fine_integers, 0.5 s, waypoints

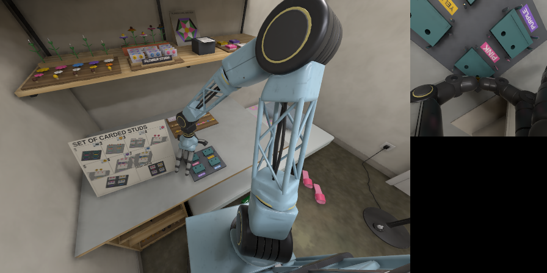R 505 170 818, -7 5 -100, -87 49 9, 0, tips 0 -14 158, 30 117 164, 0 10 160, -30 116 164. Base. Camera 18 186 1496, 67 -15 -72, -22 -98 0
50504,17049,81793,15566,-26810,-1274,3,0,-1375,15783,3034,11706,16363,0,958,15953,-3034,11562,16428,0,0,0

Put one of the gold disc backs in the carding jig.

50517,17081,80875,15568,-26817,-1270,41,0,-1304,15695,3034,11971,16134,0,783,15860,-3034,11600,16365,10,0,-1
